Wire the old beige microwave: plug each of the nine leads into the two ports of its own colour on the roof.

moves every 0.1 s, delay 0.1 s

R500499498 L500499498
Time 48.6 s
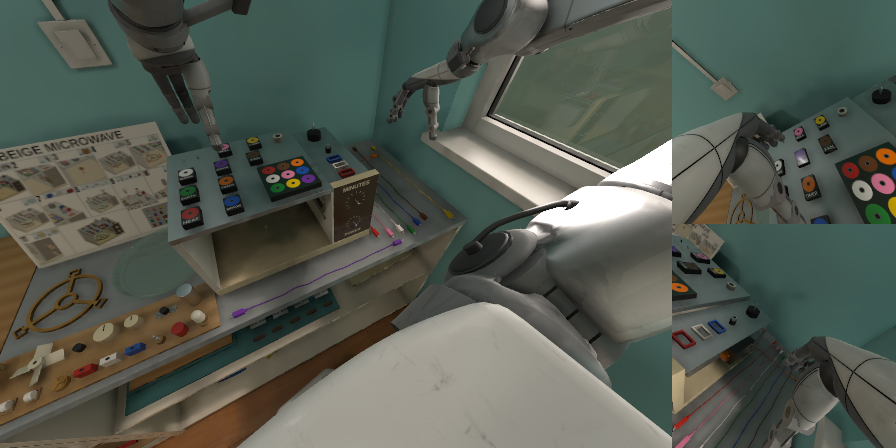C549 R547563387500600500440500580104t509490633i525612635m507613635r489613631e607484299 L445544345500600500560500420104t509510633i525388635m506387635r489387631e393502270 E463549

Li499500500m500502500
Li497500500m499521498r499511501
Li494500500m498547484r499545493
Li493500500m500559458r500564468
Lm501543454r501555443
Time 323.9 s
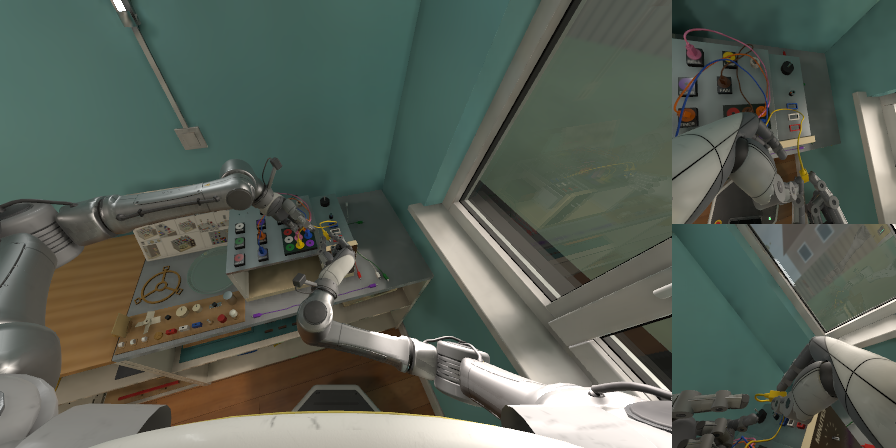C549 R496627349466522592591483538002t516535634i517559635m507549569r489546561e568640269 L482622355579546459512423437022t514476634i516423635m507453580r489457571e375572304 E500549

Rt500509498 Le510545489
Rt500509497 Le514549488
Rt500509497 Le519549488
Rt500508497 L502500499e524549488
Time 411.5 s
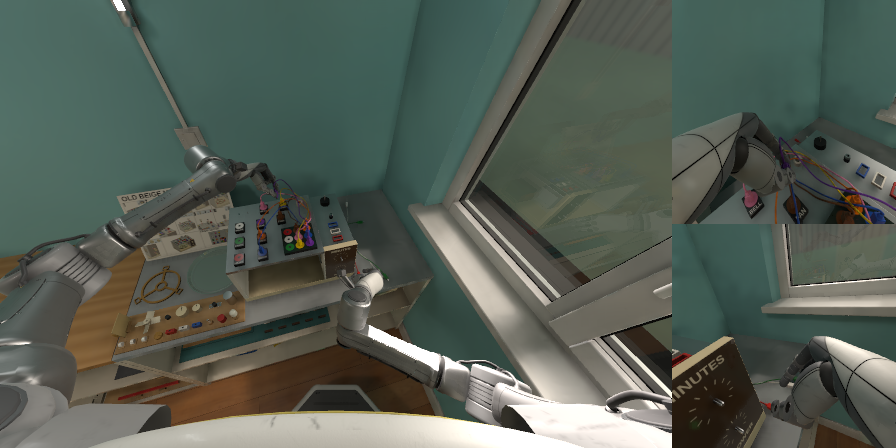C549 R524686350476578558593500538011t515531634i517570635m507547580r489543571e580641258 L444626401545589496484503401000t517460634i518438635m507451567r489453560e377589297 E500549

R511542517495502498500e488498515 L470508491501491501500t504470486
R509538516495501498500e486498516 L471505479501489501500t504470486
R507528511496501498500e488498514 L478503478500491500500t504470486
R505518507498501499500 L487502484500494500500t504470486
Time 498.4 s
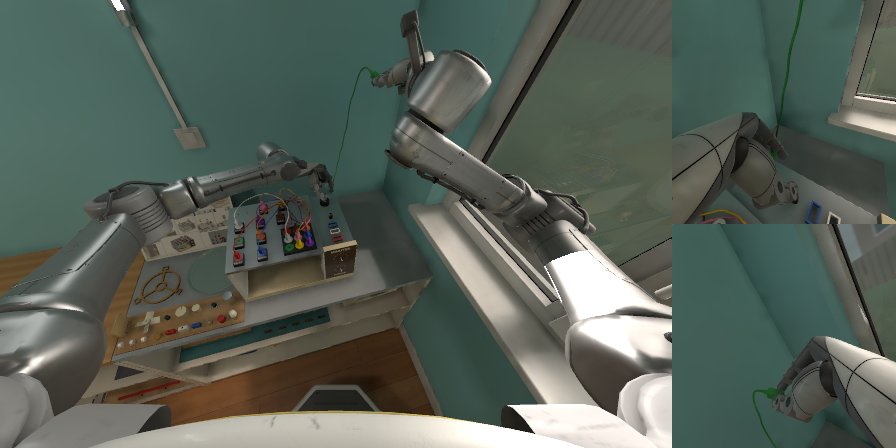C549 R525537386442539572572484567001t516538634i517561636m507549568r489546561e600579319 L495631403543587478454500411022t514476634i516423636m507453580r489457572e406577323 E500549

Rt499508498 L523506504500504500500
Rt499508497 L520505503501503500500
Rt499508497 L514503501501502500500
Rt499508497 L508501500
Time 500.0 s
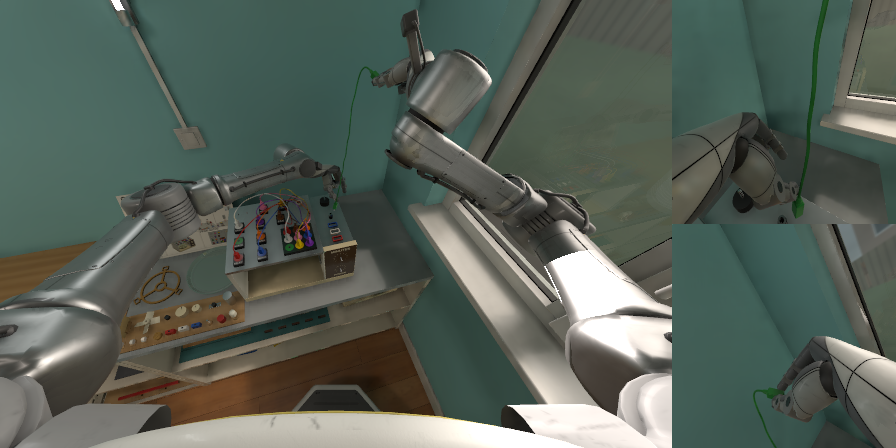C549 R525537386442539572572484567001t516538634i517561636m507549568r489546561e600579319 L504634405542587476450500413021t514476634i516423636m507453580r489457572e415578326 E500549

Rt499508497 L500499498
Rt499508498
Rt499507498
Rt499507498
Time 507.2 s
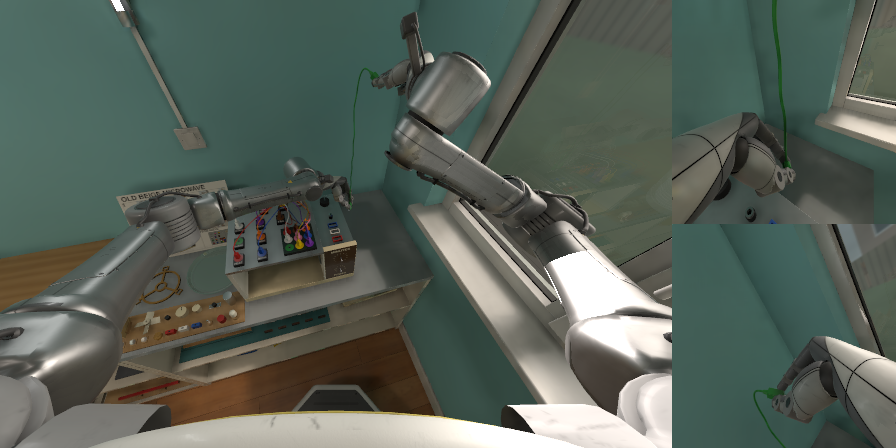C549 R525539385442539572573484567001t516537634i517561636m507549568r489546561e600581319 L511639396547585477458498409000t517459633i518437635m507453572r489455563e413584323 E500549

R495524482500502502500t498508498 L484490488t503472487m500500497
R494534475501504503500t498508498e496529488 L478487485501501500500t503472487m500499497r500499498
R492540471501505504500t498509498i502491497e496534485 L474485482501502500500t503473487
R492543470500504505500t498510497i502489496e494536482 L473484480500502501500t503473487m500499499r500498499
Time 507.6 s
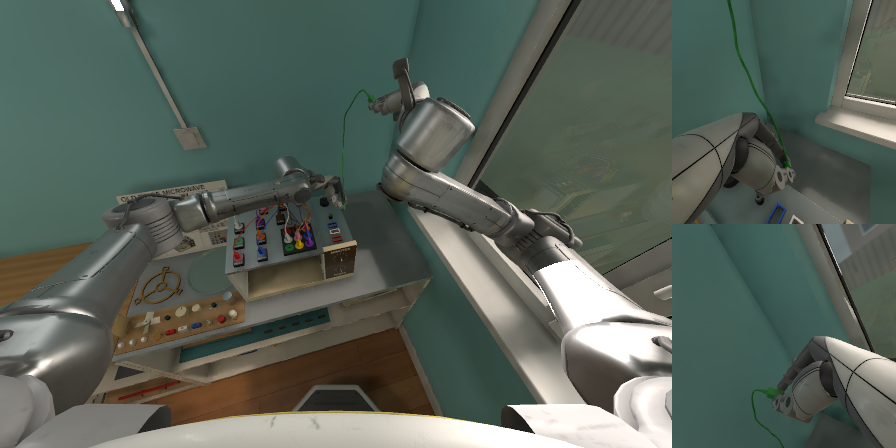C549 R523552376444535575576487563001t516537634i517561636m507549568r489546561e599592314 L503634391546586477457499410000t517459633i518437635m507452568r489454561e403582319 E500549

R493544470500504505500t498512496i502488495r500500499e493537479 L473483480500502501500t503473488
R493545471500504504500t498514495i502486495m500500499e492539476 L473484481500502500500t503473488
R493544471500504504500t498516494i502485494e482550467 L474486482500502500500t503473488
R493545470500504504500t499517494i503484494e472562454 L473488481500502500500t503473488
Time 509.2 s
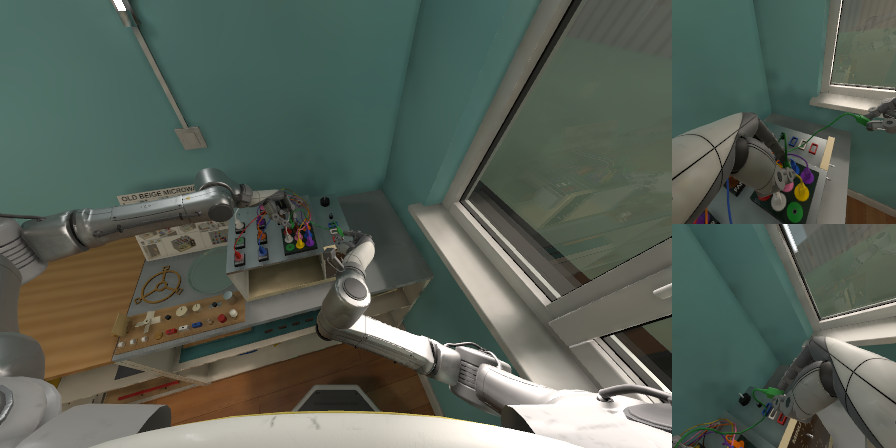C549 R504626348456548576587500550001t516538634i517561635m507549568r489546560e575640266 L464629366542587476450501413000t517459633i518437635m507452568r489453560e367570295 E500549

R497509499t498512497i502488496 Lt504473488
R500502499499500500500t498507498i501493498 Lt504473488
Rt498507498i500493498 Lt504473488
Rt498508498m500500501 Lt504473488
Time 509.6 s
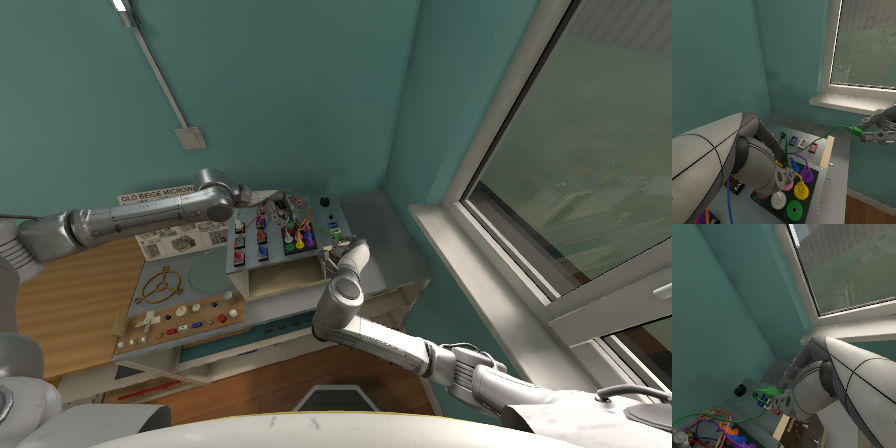C549 R503629348457550575587500550001t516538634i518561636m507549568r489546560e574641265 L464629365542587476450500413000t517459633i518437635m507452568r489453560e367570295 E500549

Rt498508497r500500501 Lt504473488
Rt498508497 Lt504473488
R502499499t498508497 L502499499t504473488
Rt498507498 L503499499t504473488i505528487
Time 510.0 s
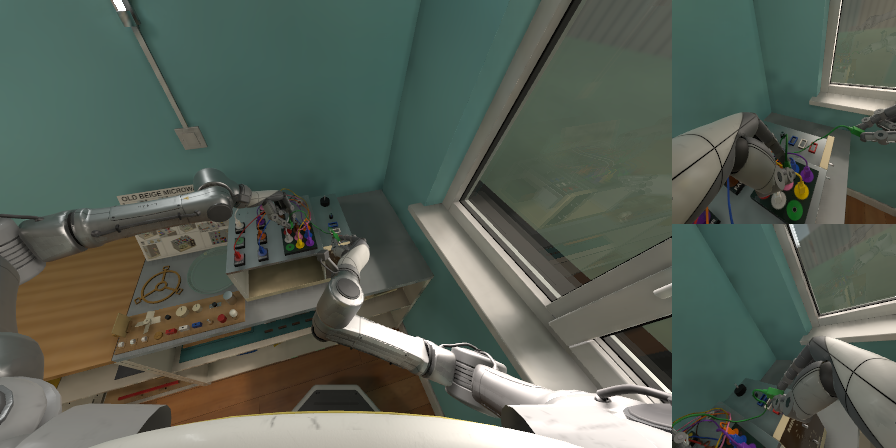C549 R503629348457550575587500550001t516538634i518561636m507549568r489546561e574641266 L464629365542587476450500413000t517459633i518437635m507452568r489453560e367570295 E500549

Rt498507498 Lt504473488
R501499499t498507498i501492497 Lt504473488
Rt498508498 Lt504473488
Rt498508498 Lt504473488
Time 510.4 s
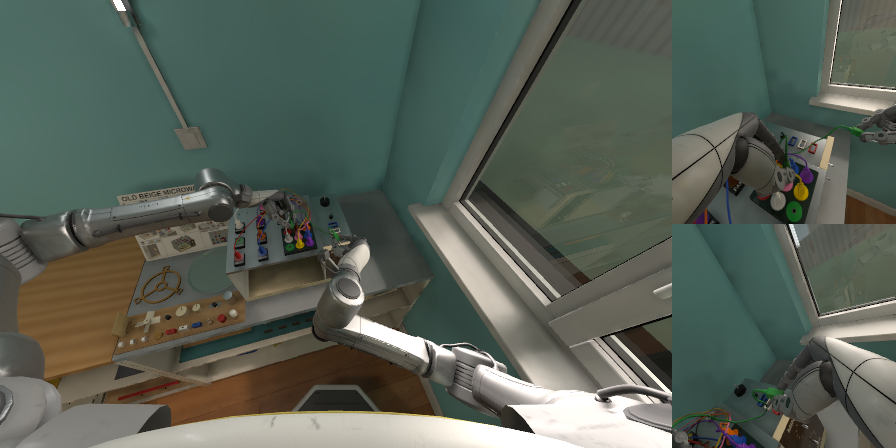C549 R503629348457550575587500550002t516537634i518561635m507549568r489546561e574641265 L464629366542587476450500413000t517459633i517437635m507452568r489453560e367570295 E500549

Rt498508498 L500501497t504473488
Rt498508498 L498504494501500500500t504473488
Rt498508498i501493498 L496509490503500499500t504473488
Rt498508498 L494515487504500499500t504473488
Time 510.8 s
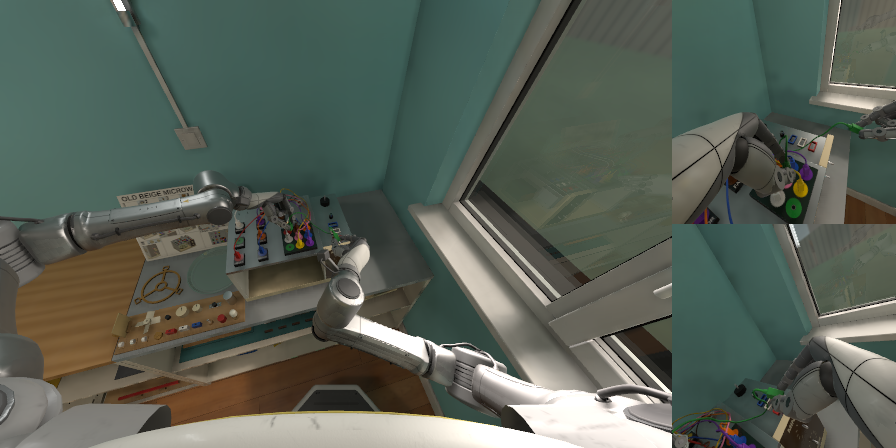C549 R503629348457550575587500550002t516537634i517561635m507549568r489546561e574640265 L463631364543588478450502413000t517459633i517437635m507452568r489453560e366571293 E500549

Rt498509498 L493522486504500500500t504473488
Rt498508498 L496525490503500500500t504473488
Rt498508497 L499525494t504473488
Rt498508497 L501521497t504473488
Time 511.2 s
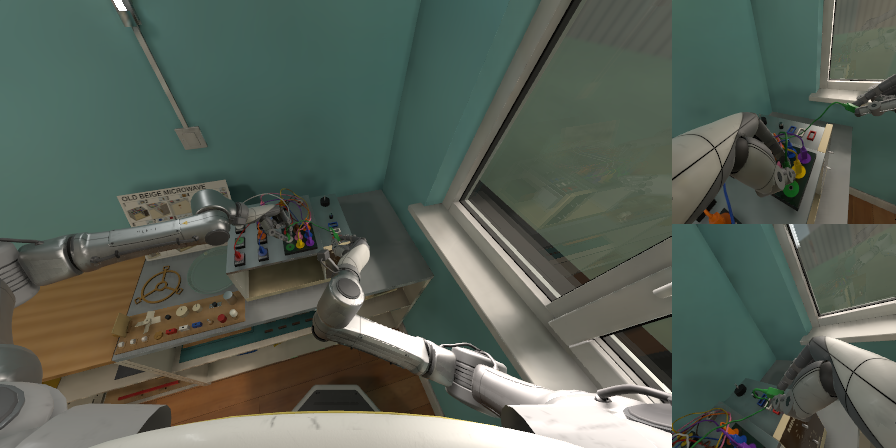C549 R503629348457550575587500550001t516538634i517561636m507549568r489546561e574641266 L461642360543588481450506414000t517459633i517437635m507452568r489453560e365578288 E500549

Rt498508497 L501516499t504473488
Rt498508498 L501512498t503472487
Rt498507498 L501508498t503472487e502502502
Rt498507498 L500506498t503472487
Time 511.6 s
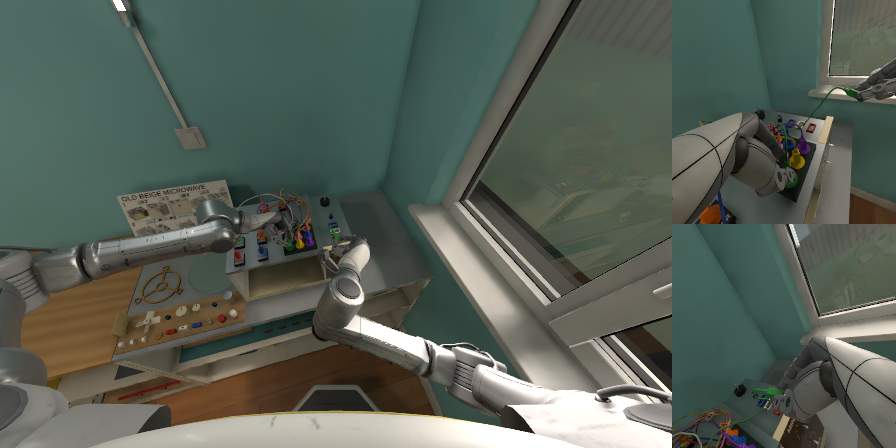C549 R503629348457550575587500550001t516537634i517561636m507549568r489546561e574641266 L461646360543588481450506414000t517458633i517437635m507452568r489453560e365580288 E500549

Rt498508498 Lt503472487
Rt498508498 Lt503472487
Rt498508498 Lt503472487
Rt498508497 Lt503472487
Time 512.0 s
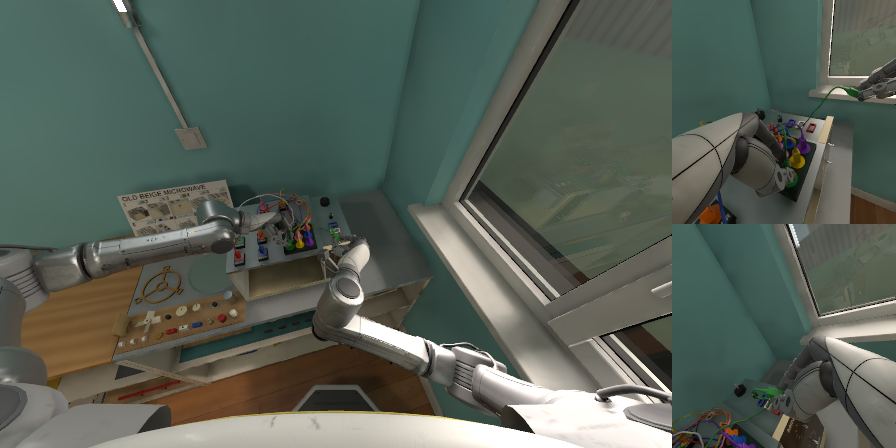C549 R503629349457550575587500550001t516537634i517561636m507549568r489546561e574641266 L461646361543588482450507414000t517458633i517437635m507452568r489453560e365580289 E500549

Rt498508497 Lt503472488
Rt498508497 L501504497t503472488
Rt498508498 L501502497t503472487
Rt498508498 L500502497t503472487
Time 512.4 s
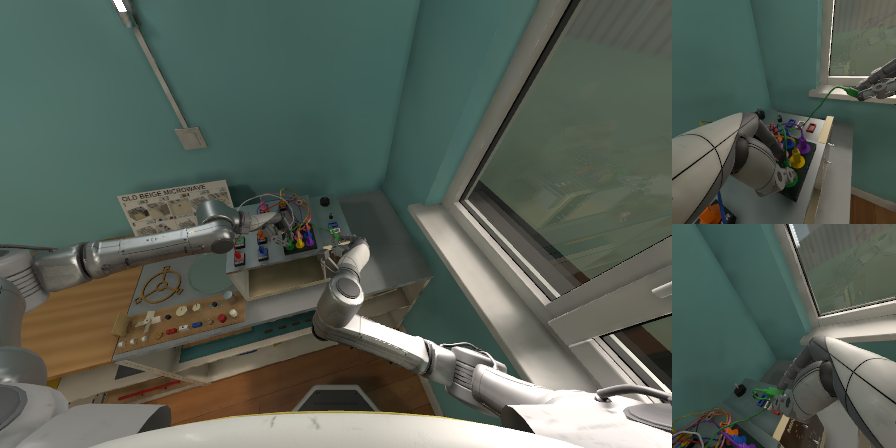C549 R503629349457550575587500550001t516538634i517561636m507549568r489546561e574641266 L461646360543588482450506414000t517458633i517437635m507452568r489453560e365580288 E500549

Rt498508498 L500502497t503472487
Rt498508498 L501504497t503472487
Rt498508498 L501506497t503472487
Rt498508498 Lt503472487
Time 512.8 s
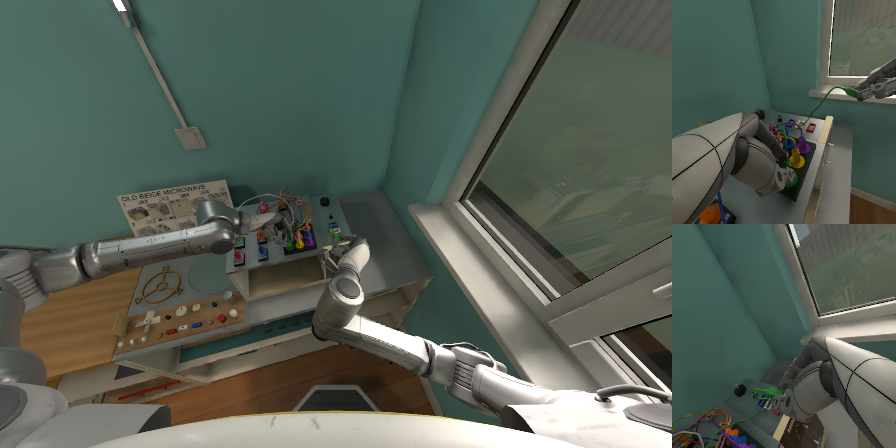C549 R503629349457550575587500550001t516538634i517561636m507549568r489546561e574641266 L461646360543588482450507414000t517458633i517437635m507452568r489453560e365580288 E500549

Rt498508497 L500506498t503472487
Rt497508497 Lt503472487
Rt497508497 Lt503472487
Rt497508498 Lt503472487
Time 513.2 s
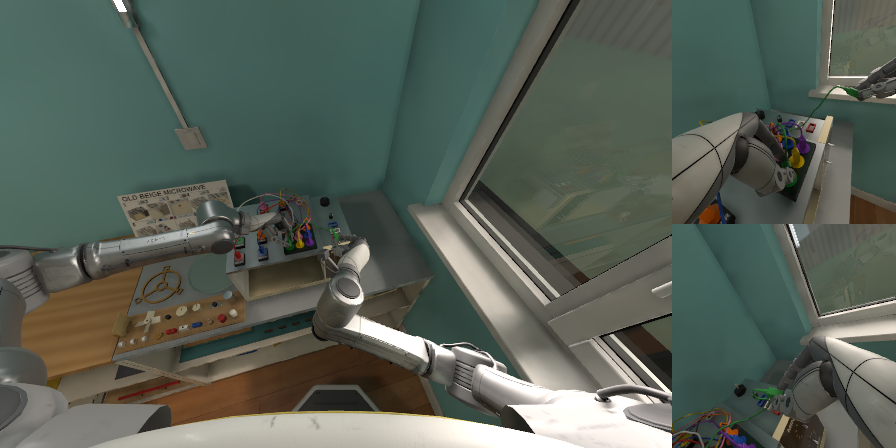C549 R503629349457550575587500550001t516538634i517561636m507549568r489546561e574641266 L461646361543588482450507414000t517458633i517437635m507452568r489453560e365580288 E500549

Rt497508498 Lt503472487
Rt497508498 L499505498t503472487
Rt497508498 L498505499t503472487
Rt497508497 L498505499t503472487
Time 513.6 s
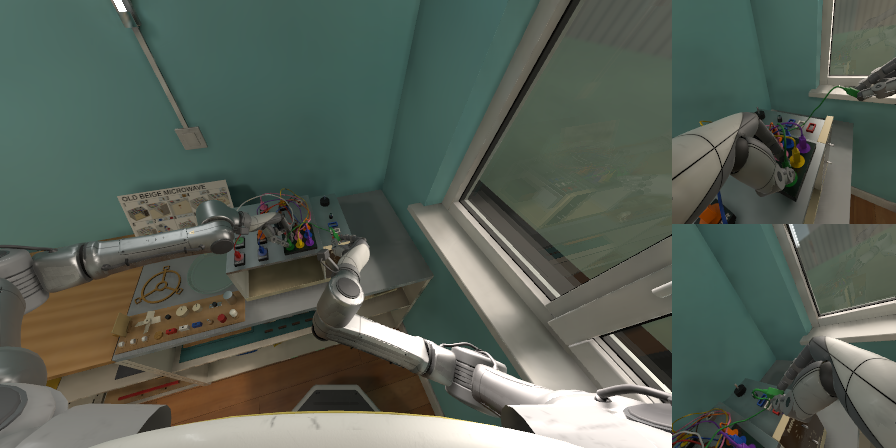C549 R503629349457550575587500550001t516537634i517561636m507549568r489546561e574641266 L460646361543588482450507414000t517458633i517437635m507452568r489453560e365580288 E500549

Rt497508497 Lt503472487
Rt497508497 L499506497t503472487
Rt497508498 L500506497t503472487
Rt497508498 L501506497t503472487
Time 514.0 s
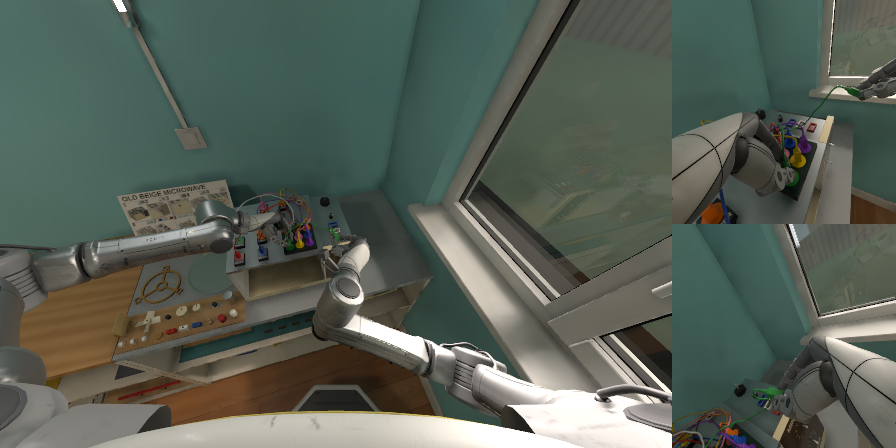C549 R503629349457550575587500550001t516538634i517561636m507549568r489546561e574641266 L460646361544588482450507414000t517458633i517437635m507452568r489453560e365580288 E500549

Rt497508498 L501507497t503472487
Rt497508498 L501506497t503472487
Rt497508498 Lt503472487
Rt497508497 Lt503472487
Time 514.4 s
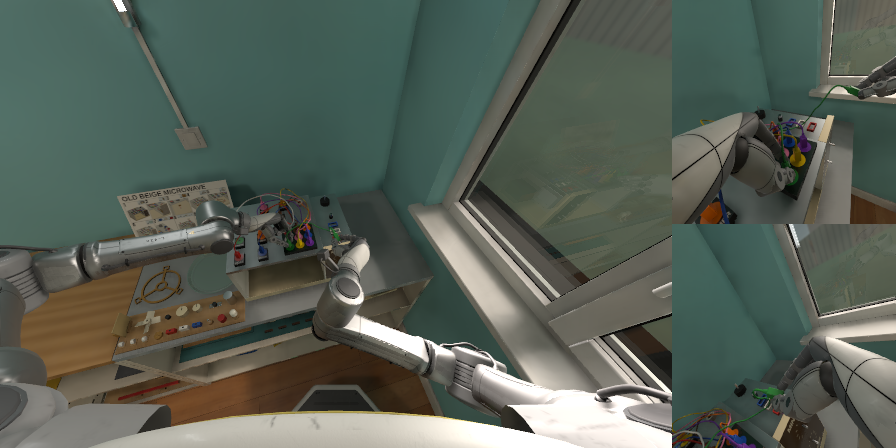C549 R503629349457550575587500550001t516537634i517561636m507549568r489546561e574641266 L460647360543588482450507414000t517458633i517437635m507452568r489453560e365580288 E500549

Rt497508497 Lt503472487
Rt497508497 L501506497t503472487
Rt497508498 L501508497t503472487
Rt497508498 L501510496t503472487
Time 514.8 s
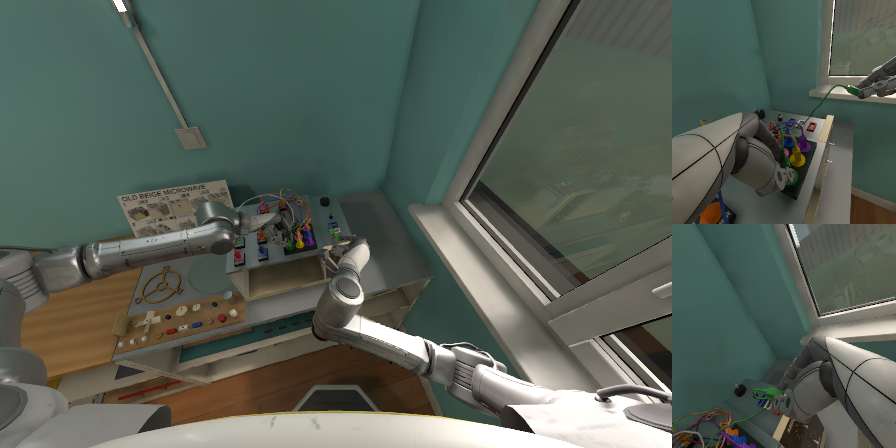C549 R503629349457550575587500550001t516538634i517561636m507549568r489546561e574641266 L460647361544588482450507414000t517458633i517437635m507452568r489453560e365581288 E500549

Rt497508498 L501512496t503472487
Rt497508498 L501513496t503472487
Rt497508497 Lt503472487
Rt497508497 L501506497t503472487
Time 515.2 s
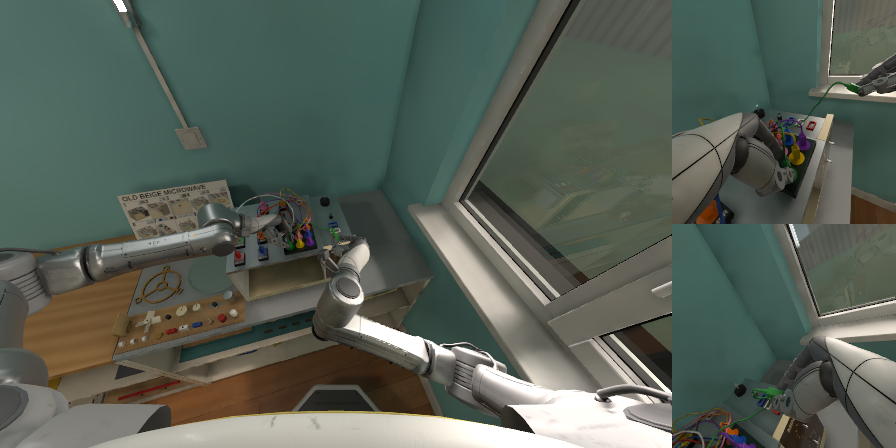C549 R503629349457550575587500550001t516538634i517561636m507549568r489546561e574641266 L461648361544588482450507414000t517458633i517436635m508452568r489453560e366582288 E500549

Rt497508497 L501502498t503472487
Rt497507498 L502499499t503472487
Rt497507498 L502497498t503472487
Rt497507498 L501496498t503472487
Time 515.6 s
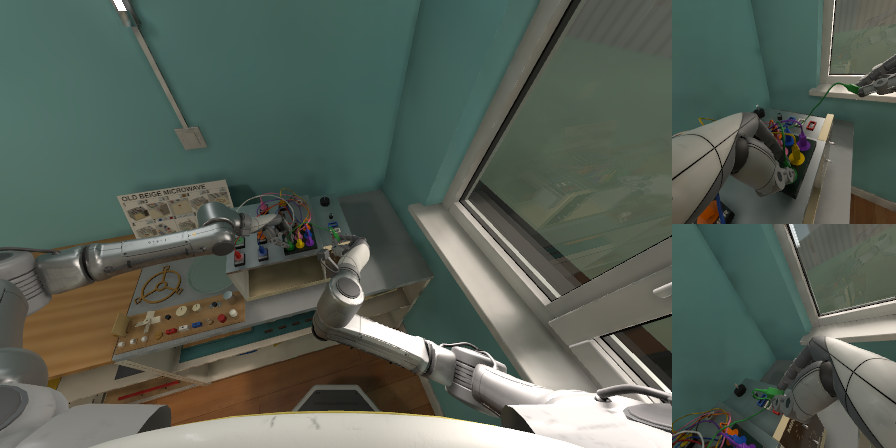C549 R503629349457550575587500550002t516537634i517561635m507549568r489546561e574640266 L461648360543588481450506413000t517458633i517436635m507452568r489453560e366581288 E500549

Rt497508498 Lt503472487i506529486
Rt497508498 Lt503472487
Rt497508498 Lt503472487
Rt497508498 Lt503472487
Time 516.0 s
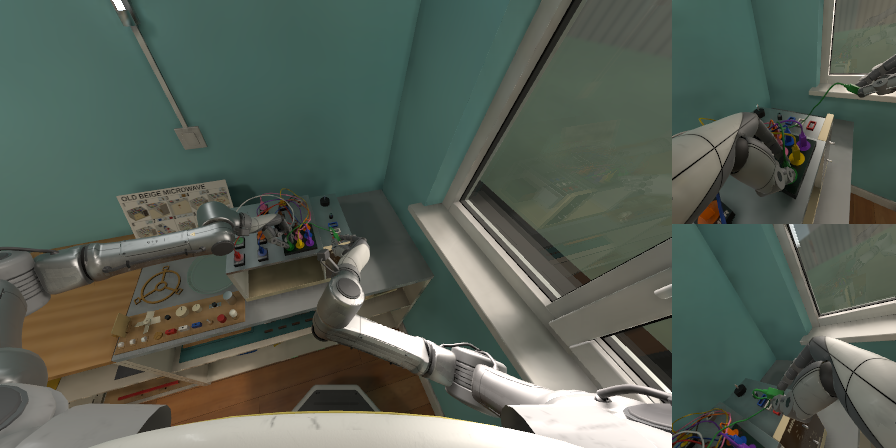C549 R503628348457550575587500550002t516537634i517561635m507549568r489546561e574640265 L461648360543588481450506413000t517458633i517436635m507452568r489453560e366581287 E500549

Rt497508497 Lt503476489i505526488m499500501r500501501
Rt497508497 L502498498t500492496i502511495m499501505r500502504
Rt497508497 Lt498510500i500493500m499501510r500504508
Rt497508498 L501499498t497517501i499487501m500500508r500502507
Rt497508498 Lt497518501i499485501m500500506r500501506
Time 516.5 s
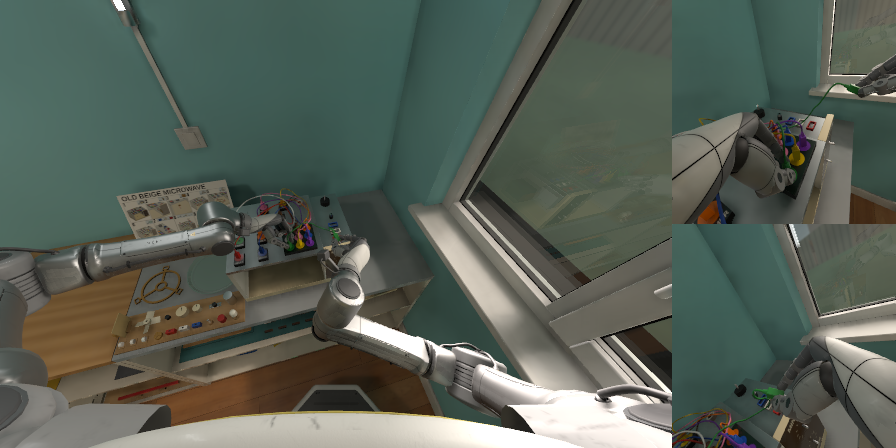C549 R503629348457550575587500550001t516537634i517561635m507549568r489546561e574640265 L461647360543588482450506413002t517462633i517434635m507453574r489456566e366581287 E500549

Rt497508498 Lt498511501i499491501m500500504r500500504
Rt497508498 L502497499i500497500m500499505
Rt497508498 L502491499t500499500i500501500m500499506
R500499499501500500500t497508498 L502482499t500499500
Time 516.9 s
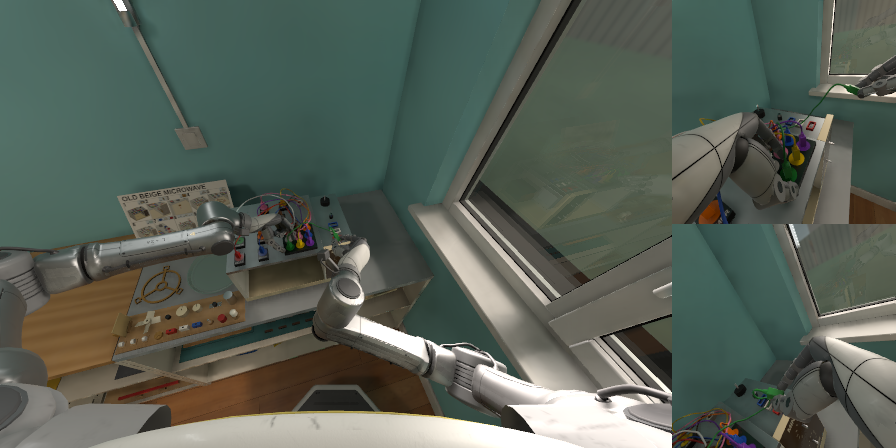C549 R503629348457550575587500550002t516537634i517561635m507549568r489546561e574640266 L461647360543588481450506413023t514477634i516422636m507453580r489457571e365580288 E500549

R499499498502501500500t497508497 L502473499m500500502
R497498498505502500500t497508497 L502469498499499500500m500500498
R494498498509503499500t497508497 L502470498497497499500
R491498498511503499500t497508498 L505475497493495499500
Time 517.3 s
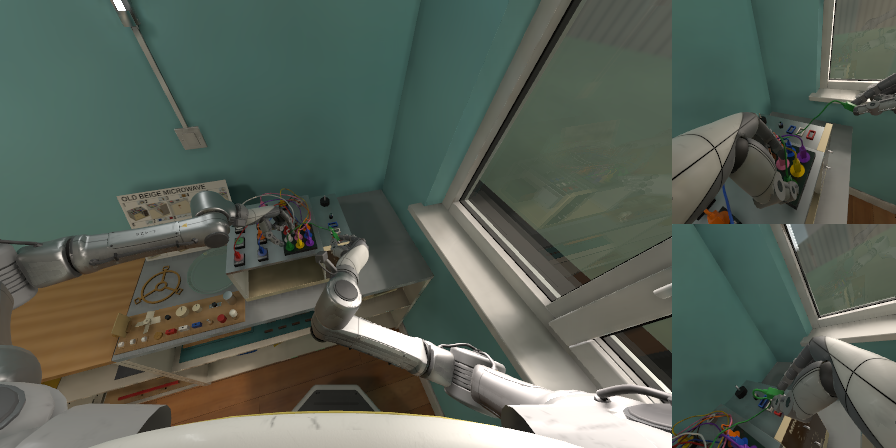C549 R502628348458546578588497548001t516537634i517561636m507549568r489546561e572641265 L461636360543588481451505413022t514476634i516423636m507453582r489457571e363574288 E500549

R490499499513504500500t497508498 L508481497490492499500
R490499499513504500500t497508498e492499506 L510486496487489498500
R490498498513504499500t497508498e492498508 L511487495486488498500
R492497499511503499500t497508497 L510488495486488498500
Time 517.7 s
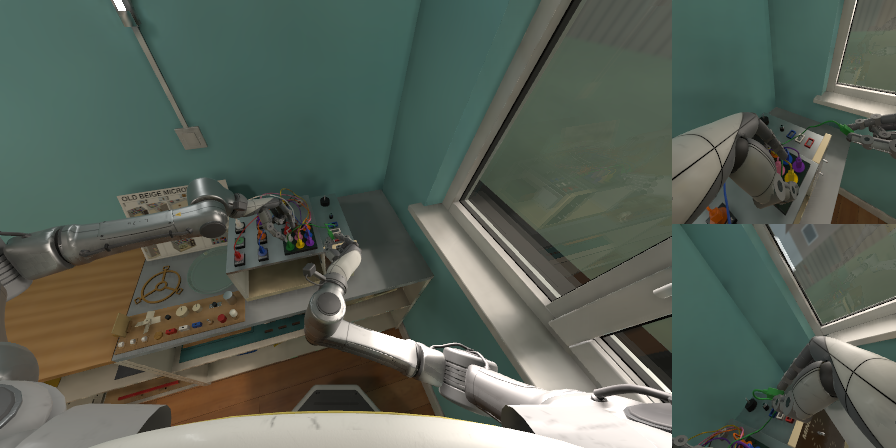C549 R498627349464531588590487542002t516537634i517561636m507549568r489546561e569641267 L464628358549583473463492407022t514476634i516423636m507453581r489457571e364572290 E500549

R495498499508502500500t497508497 L510488495486488498500
R498499499504501500500t497508497 L510488494486488498500
Rt497508498 L511488494486488499500
Rt497508498 L511488495486488499500
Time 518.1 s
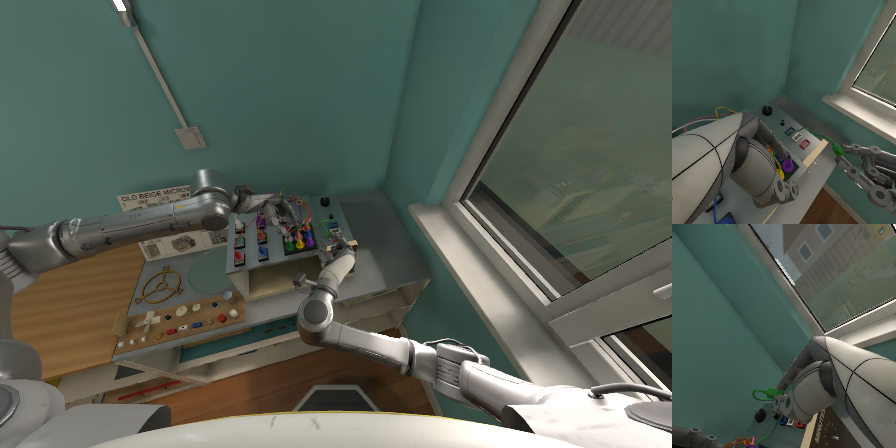C549 R496626349467523592591483537001t516537634i517561635m507549568r489546561e567640268 L468623356557575466480473406022t514476634i516423636m507453581r489457571e366572293 E500549

Rt497508498 L510488495486488498500
Rt497508498 L510488494486488498500e504494508
Rt497508498 L510489494486488498500e505493509
Rt497508497 L511492495486488499500
